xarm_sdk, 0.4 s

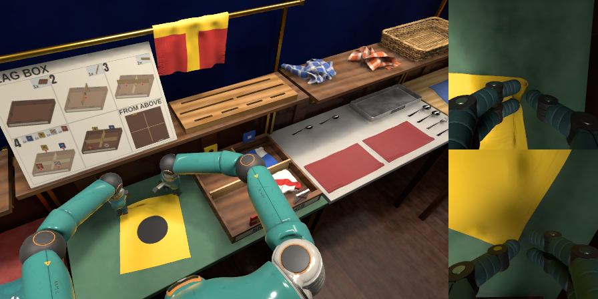R 645 -122 818, 28 0 -96, 89 38 26, 6, tips 0 -12 145, 12 11 146, -12 11 146. L 662 80 817, 29 0 -96, 95 -15 29, 6, tips 0 12 146, 12 -11 147, -12 -11 147. Base. Camera -85 40 1795, 61 -35 -71, -48 -88 2
right.set_servo_cartesian([644.7, -121.9, 818.1, 164.9, 5.9, 111.4])
right.set_gripper_position(41)
right.move_thumb(0.0, -12.2, 145.3)
right.move_index(11.5, 11.0, 146.3)
right.move_middle(-11.5, 11.0, 146.5)
left.set_servo_cartesian([661.5, 79.6, 817.1, 163.3, -2.5, 81.7])
left.set_gripper_position(38)
left.move_thumb(0.0, 11.7, 145.6)
left.move_index(11.5, -10.8, 146.6)
left.move_middle(-11.5, -11.1, 146.6)
base.move(0.0, 0.0, 0.0)

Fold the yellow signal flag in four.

right.set_servo_cartesian([633.5, -120.0, 830.6, 165.1, 9.1, 124.0])
right.set_gripper_position(44)
right.move_thumb(0.0, -11.6, 145.2)
right.move_index(11.5, 11.3, 146.4)
right.move_middle(-11.5, 10.9, 146.5)
left.set_servo_cartesian([652.4, 80.5, 830.2, 161.9, -2.6, 81.7])
left.move_thumb(0.0, 11.4, 144.9)
left.move_index(11.5, -10.6, 146.7)
left.move_middle(-11.5, -11.3, 146.4)
base.move(0.0, 0.2, 0.0)
